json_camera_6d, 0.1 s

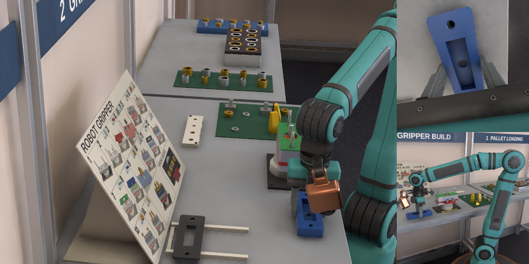R 250 178 1440, -3 90 44, 100 7 -7, 56. Camera 798, 3 -90 -43
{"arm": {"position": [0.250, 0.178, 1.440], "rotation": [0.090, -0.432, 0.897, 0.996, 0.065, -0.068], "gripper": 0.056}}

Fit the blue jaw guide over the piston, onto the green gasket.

{"arm": {"position": [0.252, 0.143, 1.423], "rotation": [0.090, -0.432, 0.897, 0.996, 0.065, -0.068], "gripper": 0.046}}
